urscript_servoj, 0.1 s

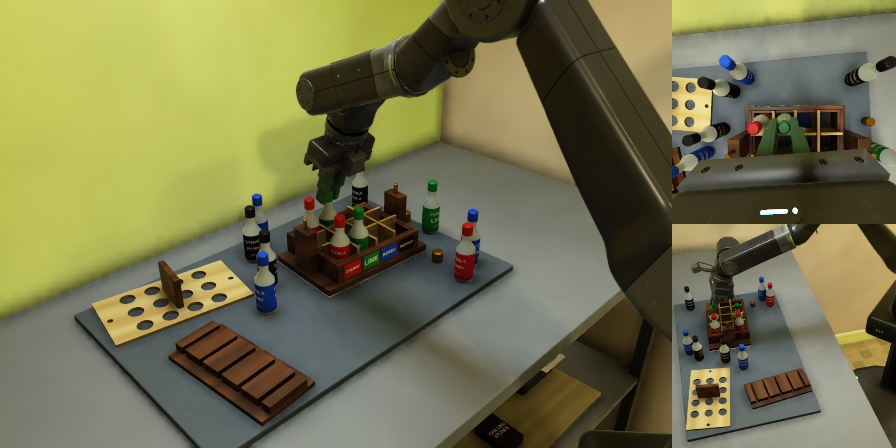R joints 47 55 57 2 48 -6, 502 -568 130, 25 -23 -94, -67 -74 0, 16. Torso joints 507. Base. Camera 396 431 621, 8 -87 -48, -100 -8 -2
servoj([0.8277, 0.9619, 0.9882, 0.0389, 0.8438, -0.1125])
rq_move(217)
set_torso([0.507])
set_base([0.000, 0.000, 0.0000])

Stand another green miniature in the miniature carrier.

servoj([0.8287, 0.9632, 0.9871, 0.0393, 0.8466, -0.1135])
rq_move(192)
set_base([0.000, 0.000, -0.0001])
